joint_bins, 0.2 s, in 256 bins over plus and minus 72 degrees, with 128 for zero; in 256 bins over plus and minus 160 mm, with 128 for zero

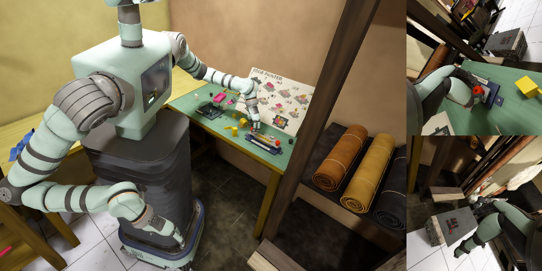R joints -36 31 2 141 39 -69 34, 241 -321 66, 0 0 -100, 100 0 0, 81, tips 13 -10 103, 18 89 104, 3 90 105. L joints 7 51 -12 105 87 -70 -15, 414 308 59, 2 4 -100, -63 78 2, 14, tips 13 -26 103, 20 -53 104, 5 -53 105. Torso joints 256. Base. Camera 439 -581 725, -23 73 -64, 95 30 0

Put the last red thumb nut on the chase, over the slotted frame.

128 128 128 128 128 128 128 255 128 128 128 128 128 128 128 128 128 142 131 120 112 161 105 89 1 128 127 127 128 129 128 128 128 128 127 128 128 128
